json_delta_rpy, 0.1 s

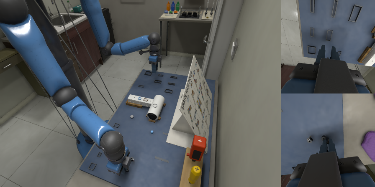R 474 -380 882, 0 0 -100, -1 -100 0, 8. L 424 274 953, 0 0 -100, -1 -100 0, 22. Base. Camera 691 -586 1566, -31 67 -68, 93 35 -8

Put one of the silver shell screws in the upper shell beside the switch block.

{"right": {"grip": 0.08}}
